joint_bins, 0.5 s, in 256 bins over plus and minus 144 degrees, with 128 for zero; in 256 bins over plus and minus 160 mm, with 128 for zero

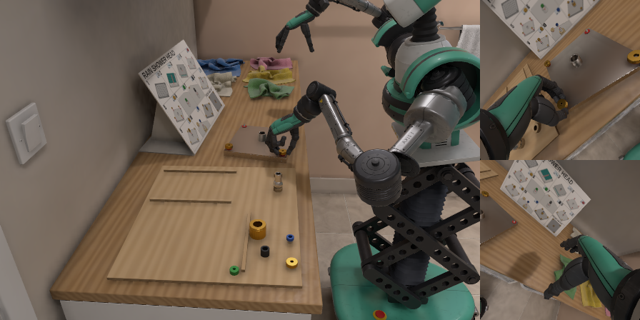R joints 75 99 -35 131 -88 81 -143, 399 -328 239, 0 0 -100, 100 0 0, 96, tips 15 -12 123, 21 106 124, 4 106 125, -13 107 122, -28 104 102. L joints 63 48 -63 133 39 -87 61, 437 77 36, -1 0 -100, -98 22 1, 17, tips 16 -31 124, 24 -64 125, 6 -64 124, -10 -41 64, -21 -39 58. Torso joints 210. Base. Camera 446 1185 625, 10 -87 -49, -100 -10 -3

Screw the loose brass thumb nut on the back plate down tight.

128 128 128 128 128 128 128 255 128 128 128 128 128 128 128 128 128 128 128 128 128 128 128 130 132 131 115 167 144 62 3 127 129 129 128 128 129 128 128 128 128 128 126 128 128 126 128 128 128 128
